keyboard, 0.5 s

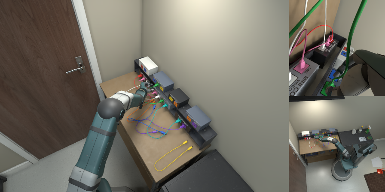R 81 817 786, 80 35 48, -52 0 86, 14, tips 15 26 124, 15 67 125, 7 44 74. Base. Camera 977, 2 76 65, 100 -3 0

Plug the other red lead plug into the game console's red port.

> a42 r32 s34 k6 q4 l1 z4 thumb 0 -3 0 index 0 3 0
